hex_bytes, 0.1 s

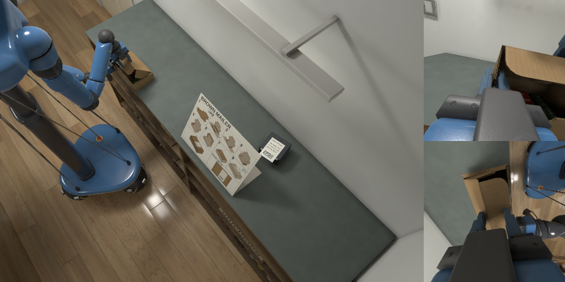R -497 1424 1201, 15 98 13, -76 20 -62, 43. L -554 1485 1307, 75 -14 64, 65 -1 -76, 15. Base. Camera 1574, -2 89 45, 100 2 0

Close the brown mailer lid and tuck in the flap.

8008008008008008008C48087EA71E8017C5803E17800800800
